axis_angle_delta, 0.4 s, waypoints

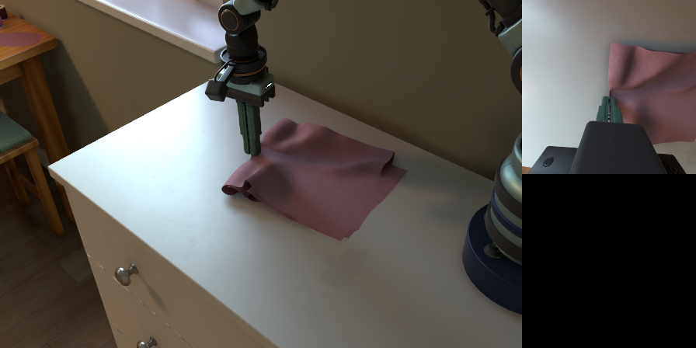R 370 -267 972, -2 1 -100, -82 57 2, 2. Camera 334 549 1573, 2 -78 -63, -100 1 -5

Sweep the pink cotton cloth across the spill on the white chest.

position: 4.3 -3.8 0.1; rotation: -0.37 -0.92 0.16 0.3; gripper: 0.0
